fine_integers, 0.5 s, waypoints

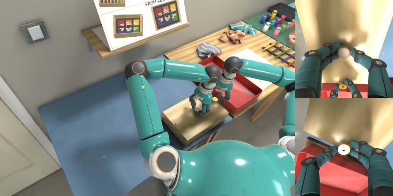R 459 -103 84, 2 0 -100, 47 88 1, 25, tips 0 -22 146, 12 21 147, -12 21 146. L 394 10 87, -3 2 -100, 88 48 -1, 18, tips 0 20 144, 12 -15 146, -12 -15 146. Base. Camera -139 320 862, 62 -8 -78, -8 -100 3
45898,-10270,8389,7567,30295,111,2549,0,-2200,14569,1151,2051,14675,-1151,2068,14631,39422,965,8690,-15881,-26694,-66,1763,0,1975,14432,1152,-1457,14636,-1152,-1538,14604,0,0,0

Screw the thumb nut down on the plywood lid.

45815,-10372,8313,-1842,31108,-32,2467,0,-2212,14533,1151,2063,14670,-1151,2082,14627,39410,992,8429,-15865,-26679,-106,356,0,196,13659,1151,-444,14201,-1151,57,14003,-3,27,2
